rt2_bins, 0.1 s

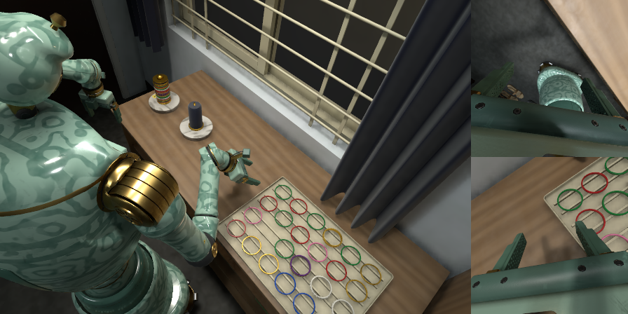R 478 -331 106, 48 -55 -68, -76 -65 0, 81. L 423 279 165, 1 0 -100, 17 -98 0, 110. Base. Camera -132 -501 980, 58 23 -78, 42 -90 5

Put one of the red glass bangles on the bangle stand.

0 123 116 122 128 128 113 67 128 128 128 128 128 128 0 128 128 128
